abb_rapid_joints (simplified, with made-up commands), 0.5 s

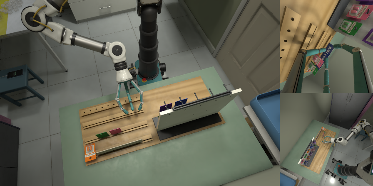R joints 50 60 -101 125 -12 -59 95, 549 -171 112, 77 12 -63, 62 9 78, 40, tips 0 -9 200, 31 18 200, -31 18 200. Torso joints 456. Base. Camera 851 -149 889, -44 3 -90, 13 99 -4
MoveAbsJ [50.5,60.3,-100.6,125.1,-12.1,-59.0,94.8], v10, fine, tool0;
g_MoveTo 40.4;
Set_thumb [0.0,-8.7,199.8];
Set_index [30.8,17.8,199.7];
Set_middle [-30.7,17.9,199.7];
Set_torso [455.6];
Set_base [0.0,0.0,0.0];

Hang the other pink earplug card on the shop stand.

MoveAbsJ [47.5,69.7,-99.0,115.4,-14.9,-40.3,97.3], v300, fine, tool0;
g_MoveTo 40.7;
Set_thumb [0.0,-8.7,199.9];
Set_index [31.1,17.9,199.8];
Set_middle [-30.1,17.6,199.8];
